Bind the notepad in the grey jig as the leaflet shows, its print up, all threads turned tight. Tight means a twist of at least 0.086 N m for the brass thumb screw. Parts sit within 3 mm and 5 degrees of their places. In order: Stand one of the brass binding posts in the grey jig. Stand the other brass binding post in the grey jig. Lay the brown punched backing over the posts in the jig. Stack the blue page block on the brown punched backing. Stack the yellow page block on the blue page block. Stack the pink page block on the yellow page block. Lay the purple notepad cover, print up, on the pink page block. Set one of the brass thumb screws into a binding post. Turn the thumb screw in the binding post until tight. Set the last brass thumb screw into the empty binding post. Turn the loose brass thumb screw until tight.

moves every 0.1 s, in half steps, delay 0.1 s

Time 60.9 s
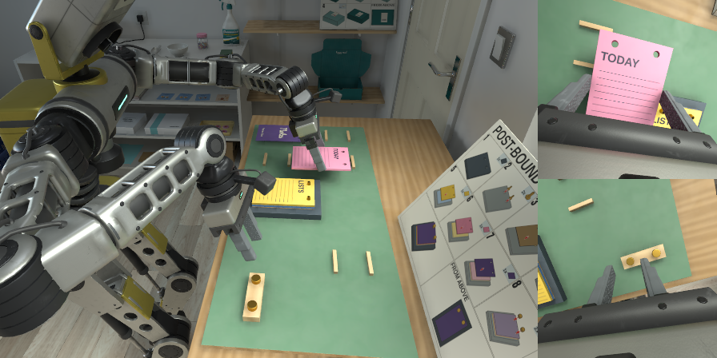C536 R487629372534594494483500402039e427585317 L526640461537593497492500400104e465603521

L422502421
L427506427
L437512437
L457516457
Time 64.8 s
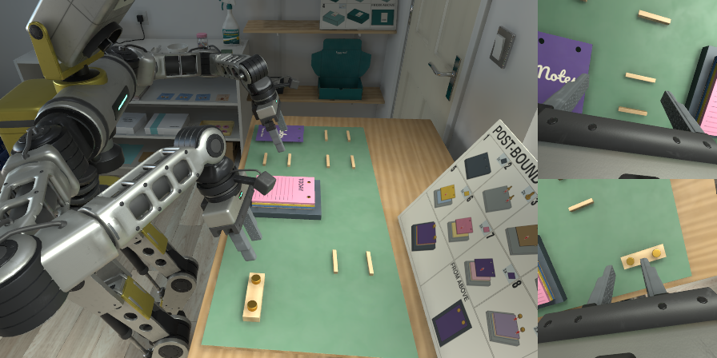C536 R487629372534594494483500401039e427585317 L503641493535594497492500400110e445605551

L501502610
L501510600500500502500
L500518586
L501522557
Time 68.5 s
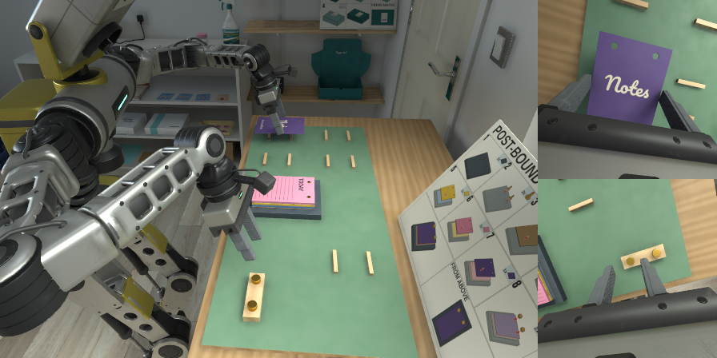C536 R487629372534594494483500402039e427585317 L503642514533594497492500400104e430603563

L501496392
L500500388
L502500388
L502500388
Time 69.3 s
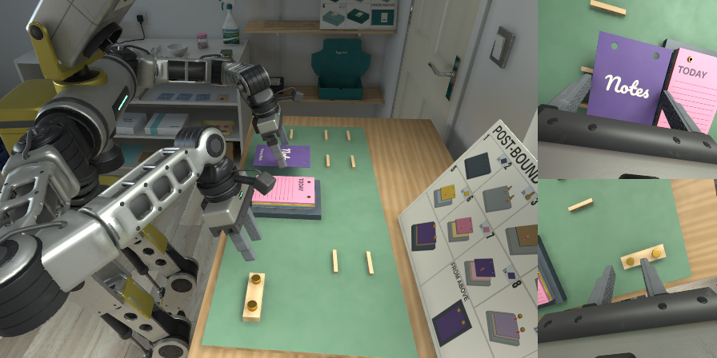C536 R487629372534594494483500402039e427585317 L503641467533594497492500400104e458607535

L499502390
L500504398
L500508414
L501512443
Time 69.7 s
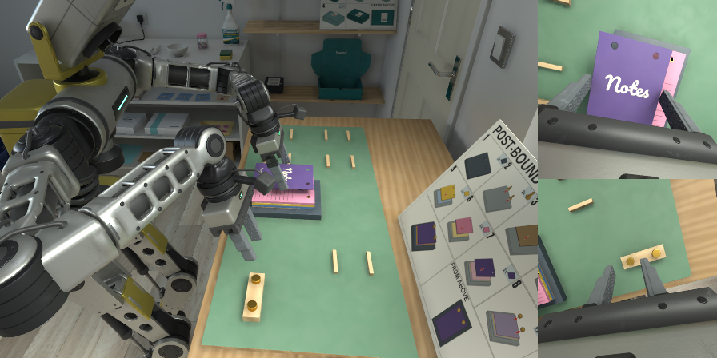C536 R487629372534594494483500402039e427585317 L503642444533594498492500400104e466606515

L500512471
L500508490
hold
hold
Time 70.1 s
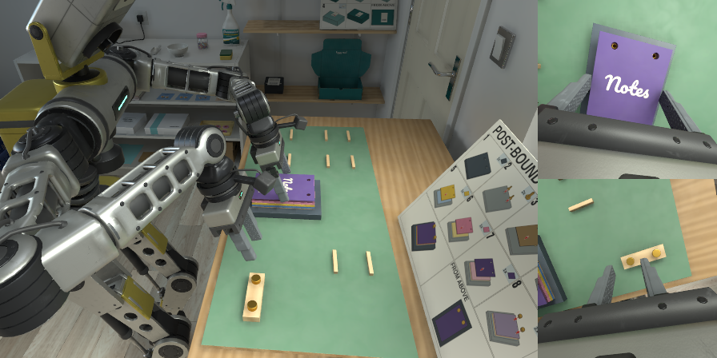C536 R487629372534594494483500402039e427585317 L504644438533594497492500400104e467607508

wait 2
L500502502
L502506502
L502508500
L500506500
hold
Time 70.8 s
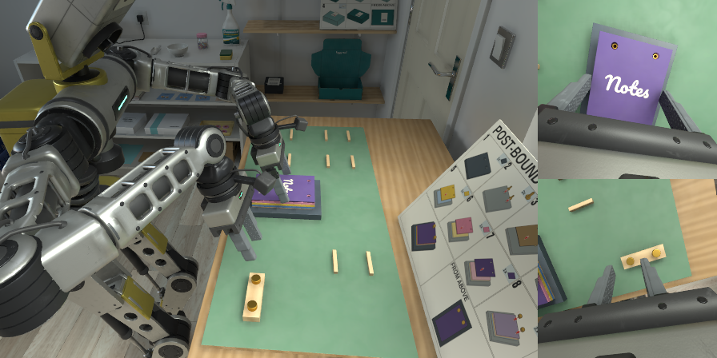C536 R487629372534594494483500402039e427585317 L504645439533594497492500400104e467608508

hold
L500502500
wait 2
R500502500500496502500 L500502500500500500510
R500502500498490502500 L500500500
R500506500495476505500 L500494500
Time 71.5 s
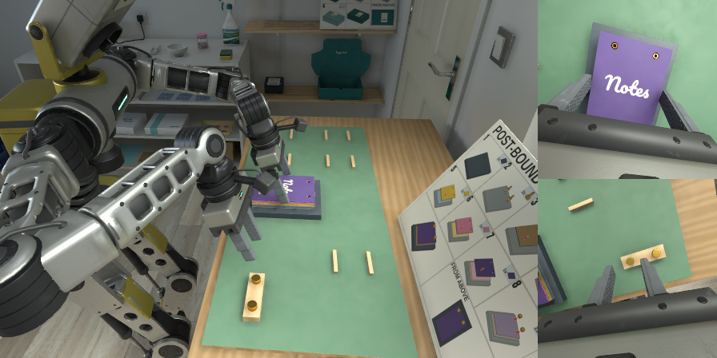C536 R487629372534594494484500401039e427585317 L504645438533594498492500400108e467608508

R500510500495462507500 L500480500
R500514500494452509500 L500458500
R500516500494446509500 L499442504
R498516500492446511500 L498432522e506450520
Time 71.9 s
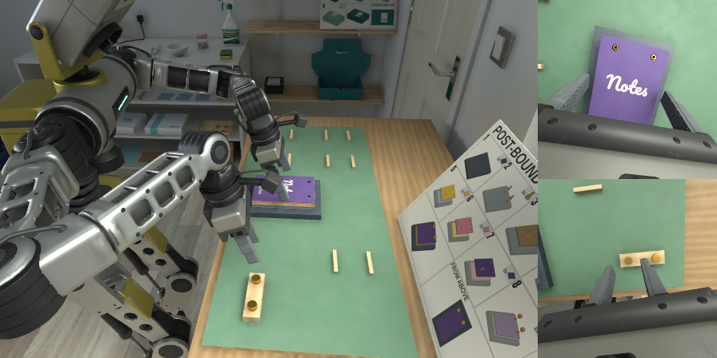C536 R487631372530595499509496401039e426586317 L504641439533594498492500400110e468605508

R500518500492446511500 L495432546500498500500e502442543
R500518500492444509500 L492434572500496500500e490438569
R500516500492444509500 L489440589500494500500e481438584
R498516500492446509500 L487460599500494500500e470450592
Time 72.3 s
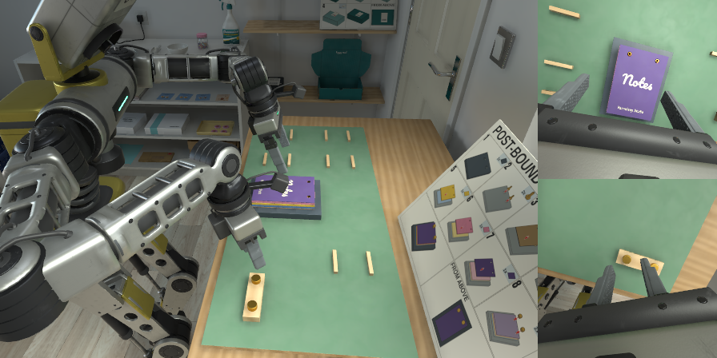C536 R487635372522597504548493413039e426586317 L503626448534594498493500400110e468594516

R500520500492446511500 L484482601500494502500e462482590
R502516500492444511500 L486492601500494500500e457500585
R500518500492444511500 L486500603502494500500e452506580
R500516500492446509500 L486500601e446504577
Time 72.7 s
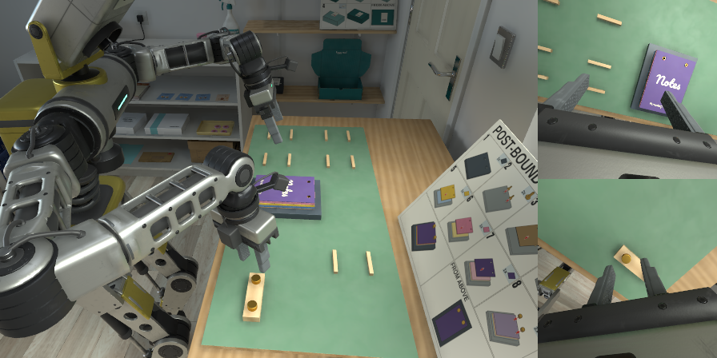C536 R487639372513599505579493440039e429587318 L499621469534594499498500400110e460588536

R498518500492446509500 L488500602500496500500e438504576
R500518500492446511500 L487500599500494500500
R500518500492450511500 L488502593500494500500
R500514498495460507500 L492500570500496500500
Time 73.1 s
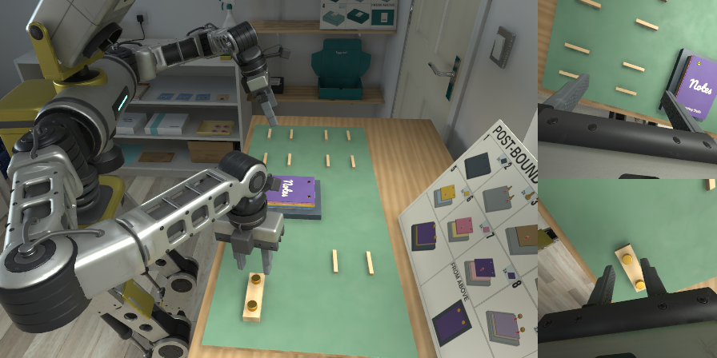C536 R487642372504600503597497476039e434587320 L496620491534594500501500400110e447590552

R498512498497472504500 L493500546502496500500
R500510498498486502500 L496500522
hold
hold
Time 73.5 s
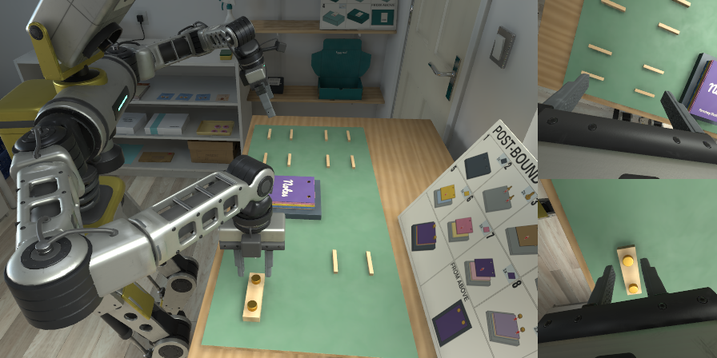C536 R487645372500600500600500498039e436588321 L495621502534594502504500400110e439590559

R500500500500500500500 L500500500
hold
hold
R500504502
R500510502
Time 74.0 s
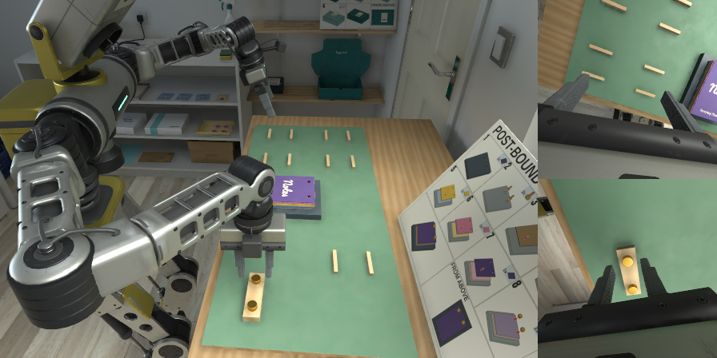C536 R487645372500600500600500498039e436588321 L495621502534594502504500400110e439590559

R500518500
R500524500e502498502
R500522500
R500514500
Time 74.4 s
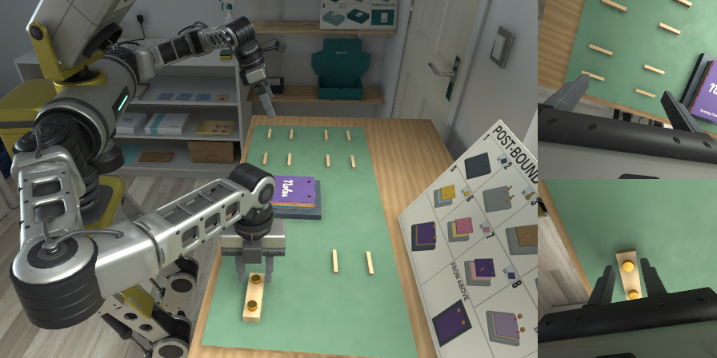C536 R487649372500600500600500498039e436588321 L495621502534594502504501400110e439590559

hold
hold
R500500500500500500460
hold
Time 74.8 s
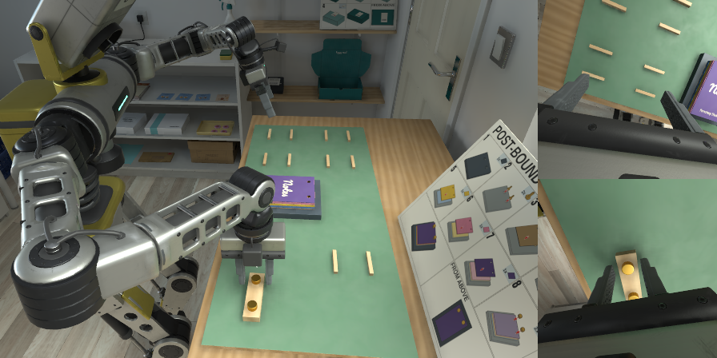C536 R487651372500600500600500498039e437588321 L495621502534594502504500400110e439590559

hold
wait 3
R500490500
R500478500
R502456500500498500500
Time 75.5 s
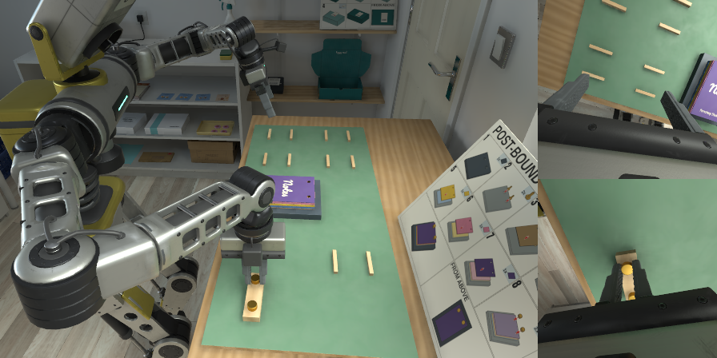C536 R487650372500600500600500498016e436588321 L495621502534594502504500400110e439590559

R503442505502494500500
R512450521500478500500
R522470541500456500500
R534488566500428500500
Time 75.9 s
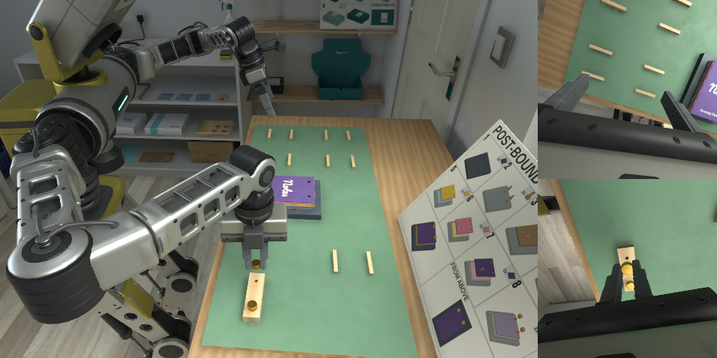C536 R488640374500600500600500506016e438585322 L495621502534594502504501400110e439590559

R545496584500408500500
R549500593500398500500e581490567
R551500594500396500500e576492572
R549500593502394498500e569496577
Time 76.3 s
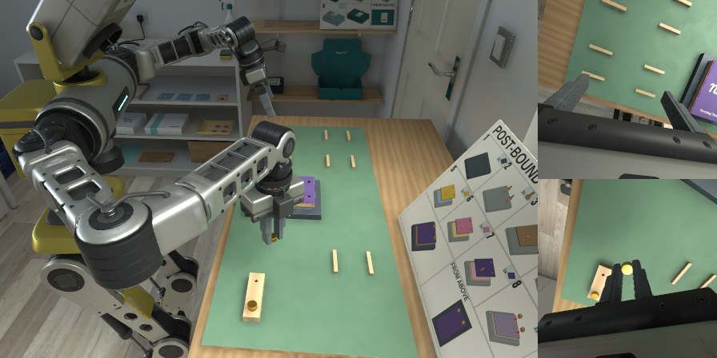C536 R497638390499600500578501563016e453584333 L495621502534594502504501400110e439590559

R549502593502394498500e561496581
R549502593500394498500
R549498593500396500500
R547500591500398500500
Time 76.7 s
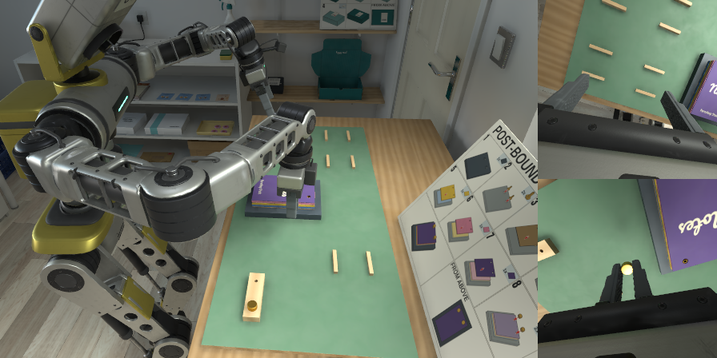C536 R507638410500600500510500599016e467583351 L495621502534594502504501400110e439590559

R545502582502406498500
R533506561502430498500
R521506537500456498500
R511504516500478498500
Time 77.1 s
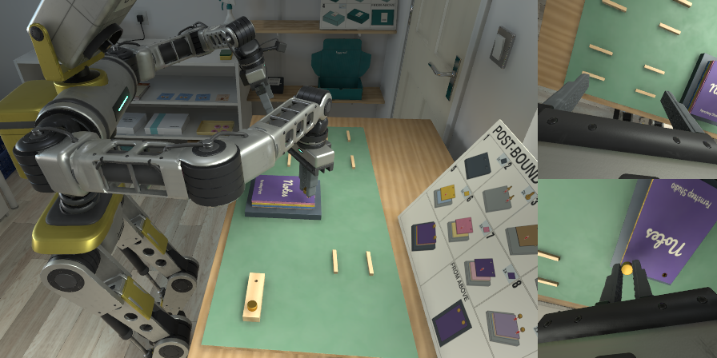C536 R516639428499600500447500585016e474584369 L495621502534594502504501400110e439590559

hold
hold
hold
hold
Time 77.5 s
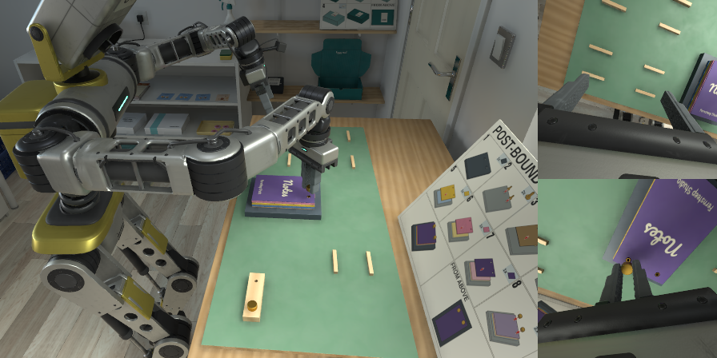C536 R517639430500600500439500580016e475585371 L495621502534594502504500400110e439590559

R498502500
R498504502
R498512502
R500518502
R500520500
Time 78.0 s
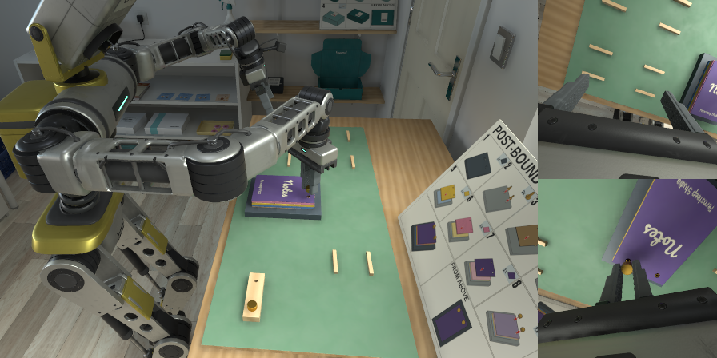C536 R517640430500600500440500580016e475585371 L495621502534594502504500400110e439590559

R500520500
R500514500
R500508500500508500500
R500506500500548500500
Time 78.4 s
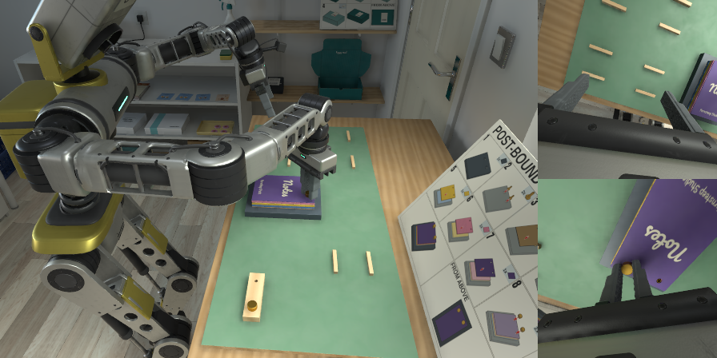C536 R517644430500600500440500580016e475587371 L495621502534594502504500400110e439590559

R500506500500592500500
R500506500500614502500
R500506500500618502500
R500506500500620500500
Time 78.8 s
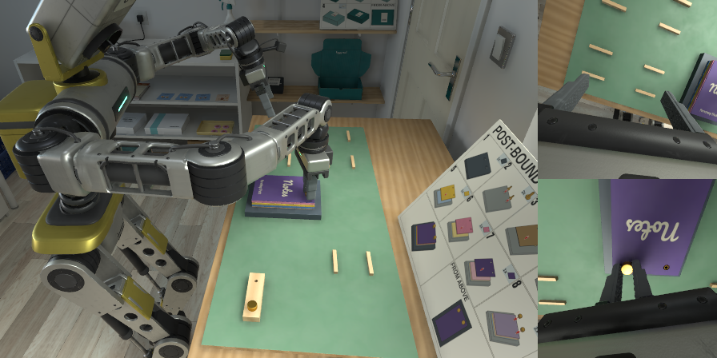C536 R517644430500600500490500600016e475587371 L495621502534594502504500400110e439590559

R500506500500620500500e500492500
R500506500500620500500
R500506500500620500500
R500506500500620500500
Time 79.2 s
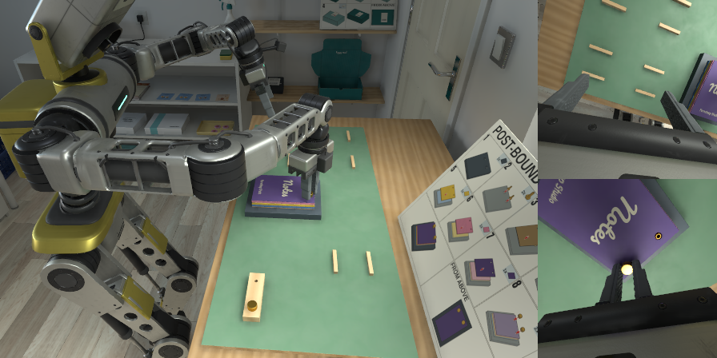C536 R517644430500600500570500571016e475586371 L495620502534594502504500400110e439590559

R500506500500618500500
R500506500500618500500
R500506500500620500500
R500506500500620500500
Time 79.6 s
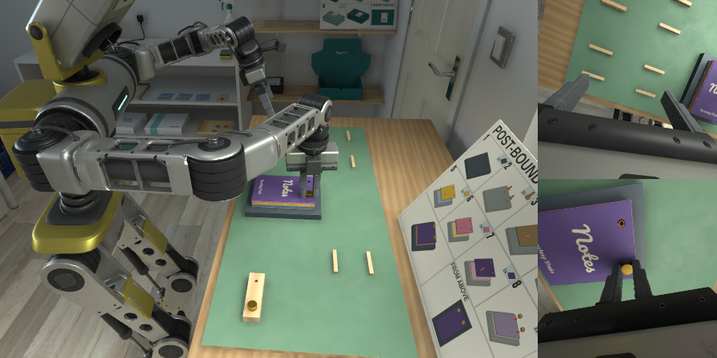C536 R517644430500600500600500493016e475585371 L495621502534594502504500400110e439590559

R500506500500620500500
R500506500500620500500
R502506500500620500500
R502506500500620500500e500490502
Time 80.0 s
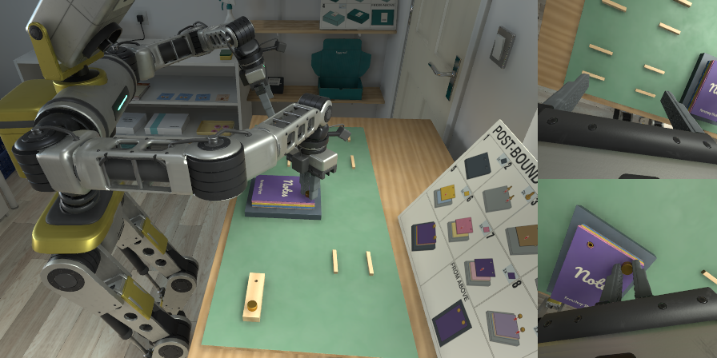C536 R517644430500600500558500419016e475585371 L495621502534594502504500400110e439590559

R502506500500620500500
R502506500498618500500
R500506500498618500500
R500506500500620500500
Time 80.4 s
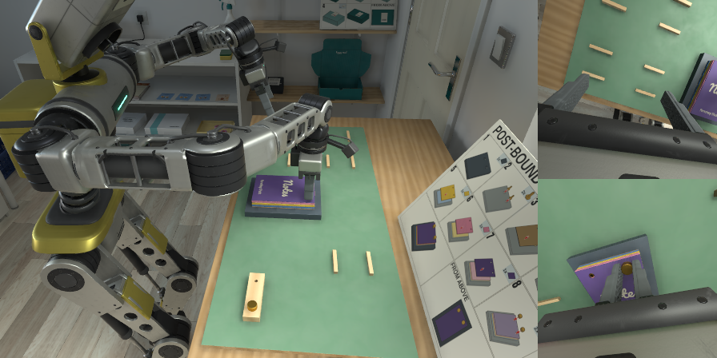C536 R517644430500600500476500403016e475583372 L495621502534594502504501400110e439590559

R500506498500620500500
R500506498500620500500
R500506500500620500500
R500506500500620502500
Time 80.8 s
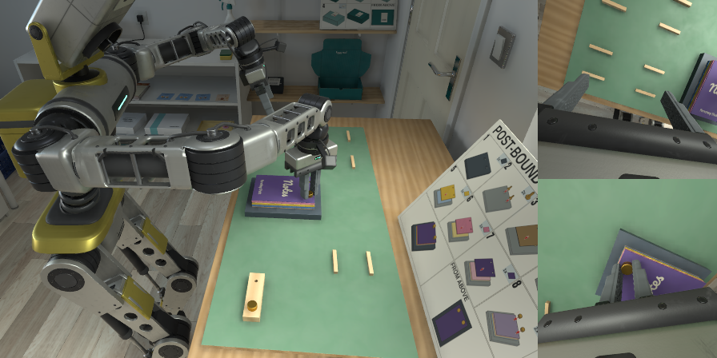C536 R517644430500600500410500456016e475582372 L495621502534594502504500400110e439590559

R500506500500612502500
R500506498500570500500
R500506500500526500500
hold
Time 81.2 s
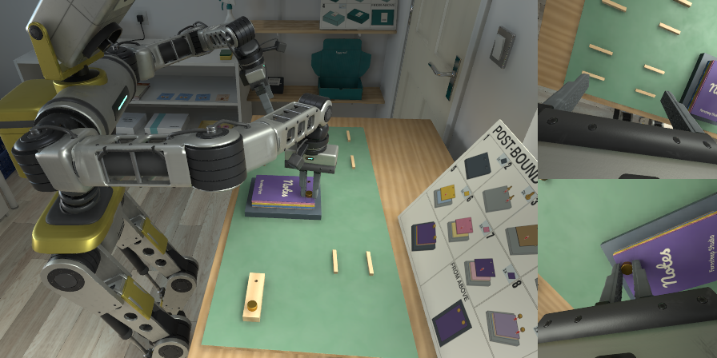C536 R517644430500600500404500527016e475581372 L495621502534594502504500400110e439590559

R500506500500502502500
hold
R500500500500500500500
hold
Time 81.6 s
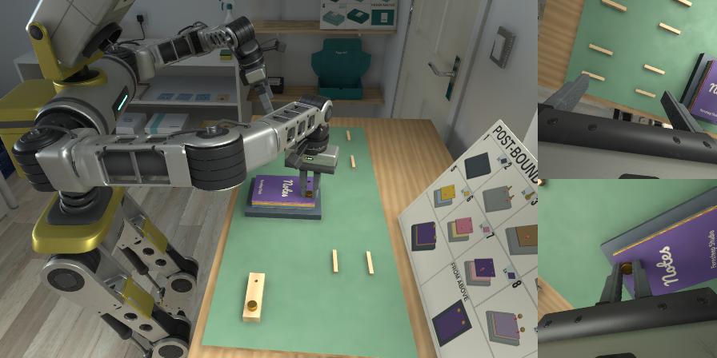C536 R517644430500600500404500529016e475581372 L495621502534594502504500400110e439590559

hold
hold
R500500500500500500510
R500500500500500500508
R500500500500496500500
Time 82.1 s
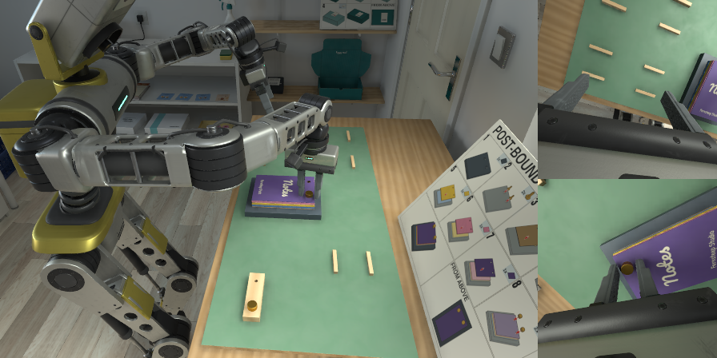C536 R517644430500600500404500529026e475581372 L495621502534594502504500400110e439590559

R500502500500460500500
R498504500500414500500
R498504500500388500500
R500502500500380500500
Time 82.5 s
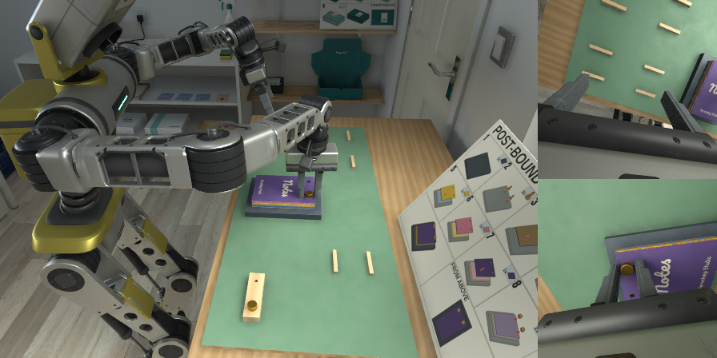C536 R516645430500600500401500488024e475582372 L495621502534594502504500400110e439590559

R500500500500380500500
R500500500500380500500
R500500498500380500500
R500500498500380500500
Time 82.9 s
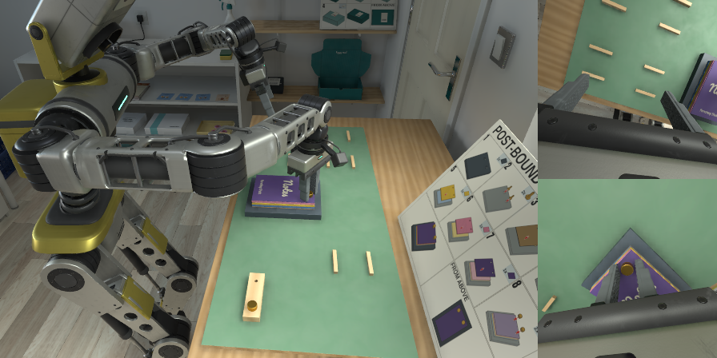C536 R516645430500600500456500410024e475584372 L495621502534594502504500400110e439590559

R500498500500380500500
R500500502500378500500
R500500500500378500500
R500500500500380500500
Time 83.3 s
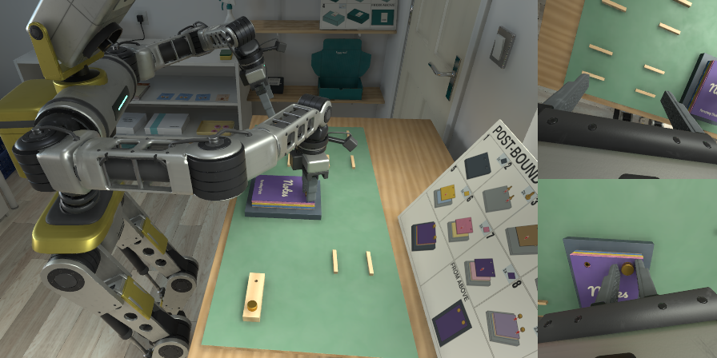C536 R517644430500600500532500405024e475585371 L495621502534594502504500400110e439590559

R500500500500380500500
R500500500500380500500
R500500500500378500500
R500500500502378500500
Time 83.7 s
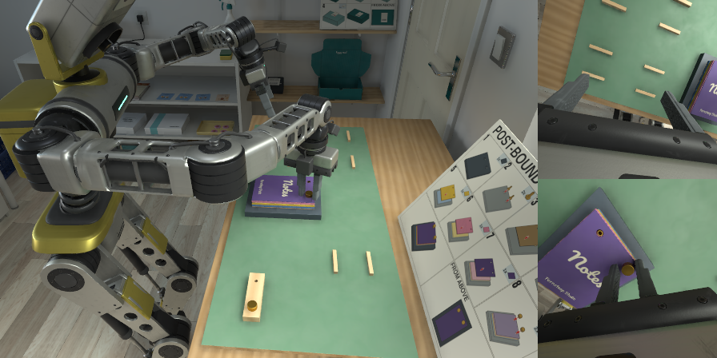C536 R517644430500600500594500465024e475586371 L495621502534594502504500400110e439590559

R500498500502380502500
R500498500500380500500e500498500
R500500502500380500500
R500500500500380500500
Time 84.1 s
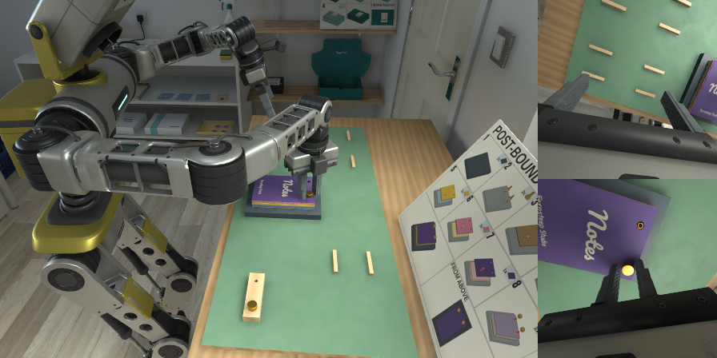C536 R516644430500600500586500551024e475587371 L495620502534594502504500400110e439590559

R500500500500380500500
R500500500500378500500
R500500500500378500500
R500500500500380500500
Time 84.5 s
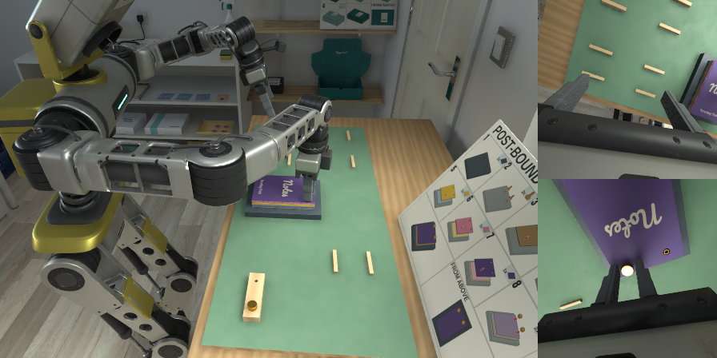C536 R516644430500600500515500599024e475587371 L495621502534594502504500400110e439590559

R500500500500380500500
R500500500500382500489
R500500500500420500500
R500500500500466500494
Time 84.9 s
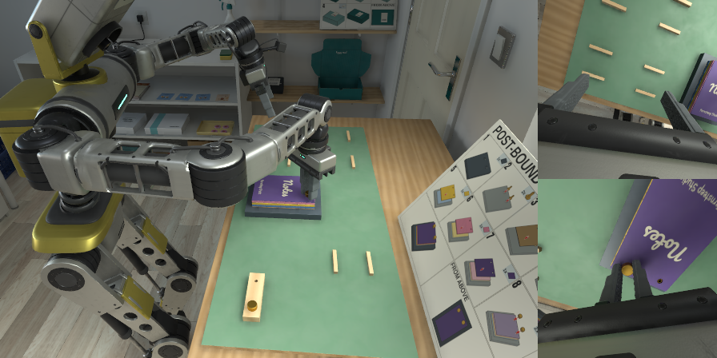C536 R517644430500600500436500576017e475588371 L495621502534594502504500400110e439590559

hold
hold
R500500500500550500500
R500500500500600500500
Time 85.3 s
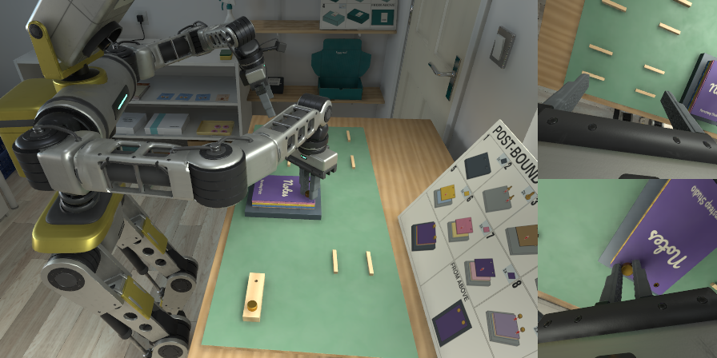C536 R516644430500600500433500574017e475588371 L495621502534594502504500400110e439590559

R500500500500620500500e498492498
R500500500500620500500
R500500500500620500500
R500500500500620500500
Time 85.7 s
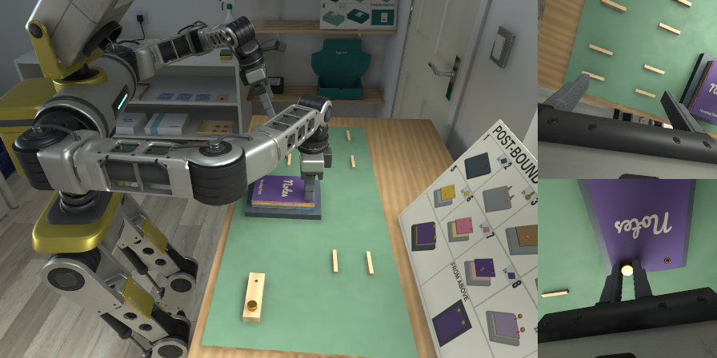C536 R517644430500600500513500599017e475587371 L495621502534594502504500400110e439590559

R500500500500622500500
R500500500500622502500
R500500500500620502500
R500500500498620500500
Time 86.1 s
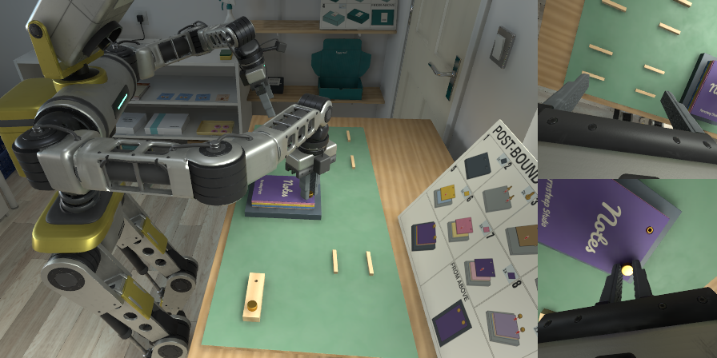C536 R517644430500600500586500552017e475587371 L495621502534594502504500400110e439590559

R498500500498620500500e500488502
R498500500500620500500
R498500500500622500500
R498500500500622502500
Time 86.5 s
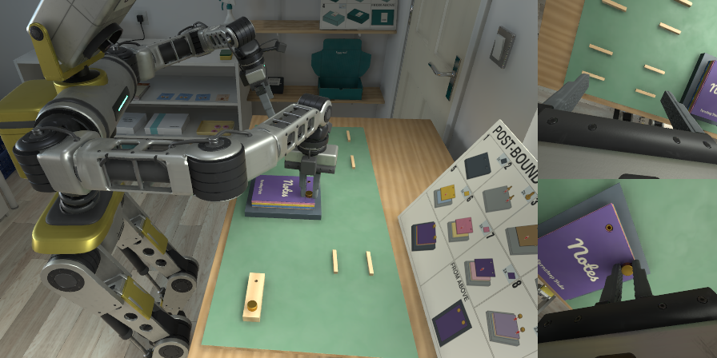C536 R517644430500600500594500466016e475585371 L495621502534594502504501400110e439590559

R498500500500620502500
R498500500500620500500
R498500500500620500500
R498500500500622500500
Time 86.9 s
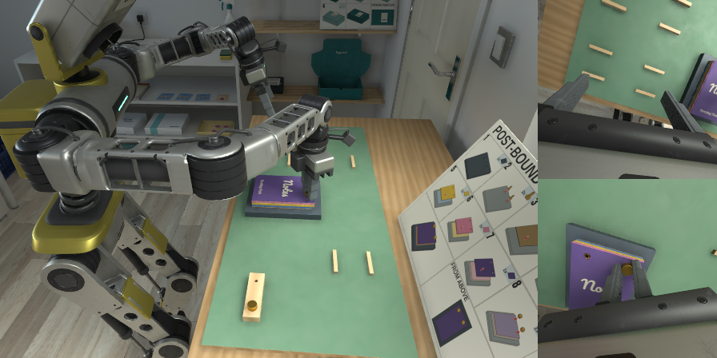C536 R517644430501600500533500406016e475585371 L495621502534594502504500400110e439590559

R498500500500622502500
R500500500500620502500
R500500502500620500500
R500500500500622500500e500486502
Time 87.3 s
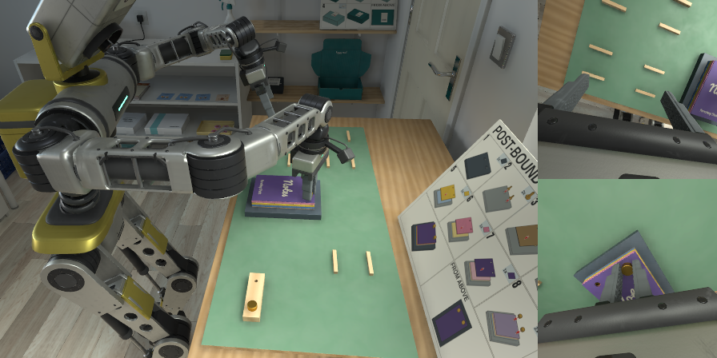C536 R517644430500600500448500415016e475584371 L495621502534594502504500400110e439590559

R500500500500620500500
R500500500500620500500
R500500500500620500500
R500500500500614500510
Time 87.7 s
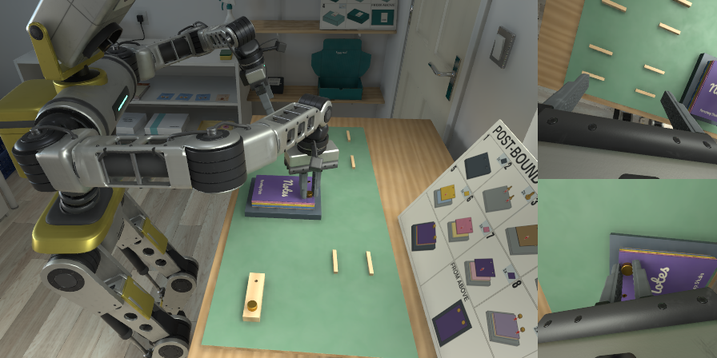C536 R517644430500600500401500487016e475582372 L495621502534594502504500400110e439590559

R500500500500572500508
R500500500500526500500
R500500500500504502500
hold
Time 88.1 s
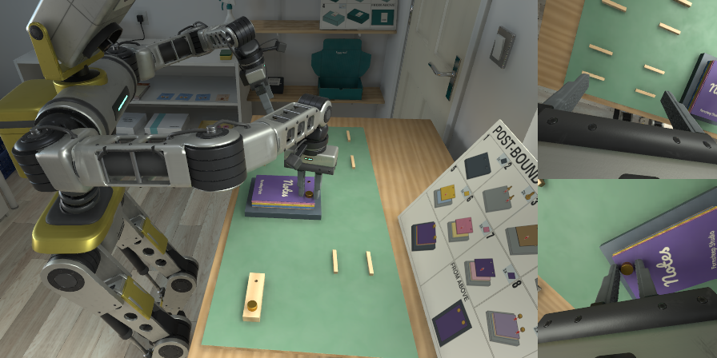C536 R517644430500600500405500530024e474581372 L495621502534594502504500400110e439590559

R500500500500500500500
hold
R500500500
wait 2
R500500500500450500500
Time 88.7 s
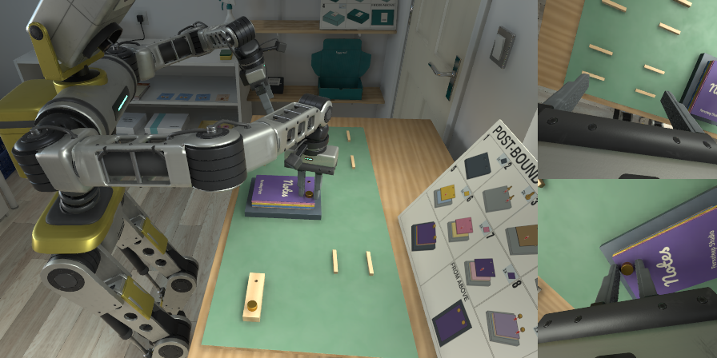C536 R517644430500600500405500530024e475581372 L495621502534594502504500400110e439590559

R500500500500400500500
R500500500500380500500
R500500500500380500500
R500500500500380500500
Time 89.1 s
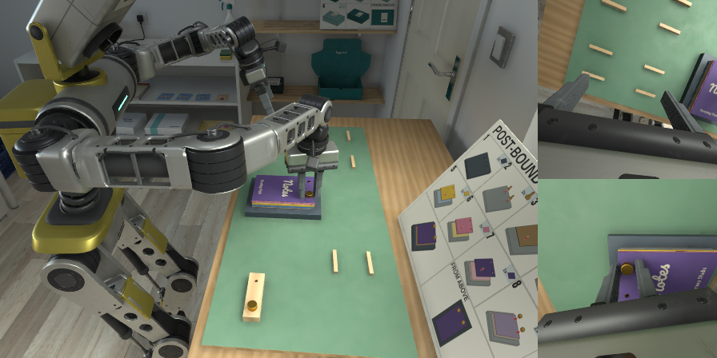C536 R517644430500600500404500473024e475583372 L495621502534594502504500400110e439590559

R500500500500380500500
R500500500500378500500
R500500500500378500500
R500500500500380500500
